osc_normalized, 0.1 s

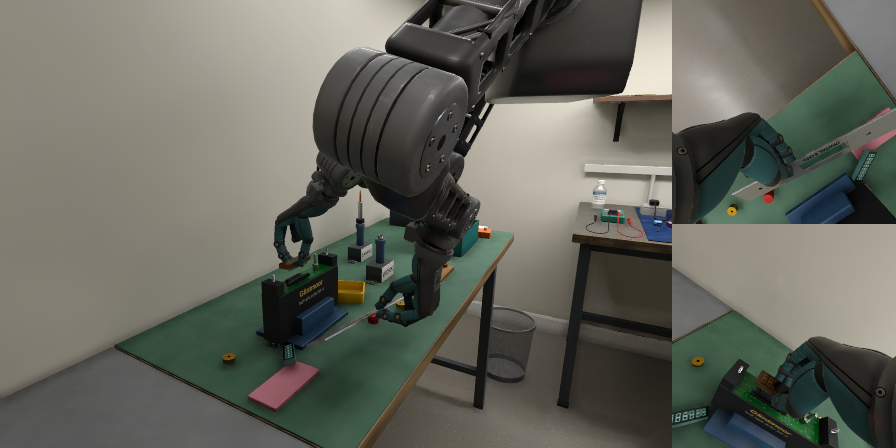R 436 87 160, 0 0 -100, 96 -26 0, 14, tips 17 32 124, 25 61 125, 11 61 126, -11 43 56. L 241 140 98, 80 -25 -54, 51 -18 84, 0, tips 15 -40 124, 26 -51 125, 6 -53 125, -10 -43 56. Base. Camera 125 817 432, 28 -93 -24, -96 -29 -1

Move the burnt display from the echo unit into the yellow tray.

[0.000, -0.001, 0.009, 0.000, 0.000, 0.000, 0.99, 0.000, 0.000, 0.000, 0.000, 0.000, 0.000, 0.000, 0.000, 0.000, 0.000, 0.000, 0.000, 0.000, 0.000, 0.000, 0.000, 0.000, 0.000, 0.99, 0.000, 0.000, 0.000, 0.000, 0.006, -0.006, 0.000, 0.000, 0.000, 0.000, 0.000, 0.000, 0.000, 0.000, 0.000]
